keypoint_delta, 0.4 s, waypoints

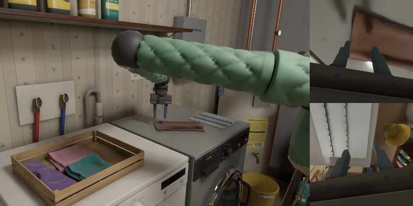R 415 288 1378, 0 100 0, 44 0 90, 51. L 42 388 1184, 0 100 0, 99 0 12, 44. Base. Camera 449, 1 26 97, 100 -4 0

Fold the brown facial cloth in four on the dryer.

R500500500 L503542495498500502498499499 B500500500
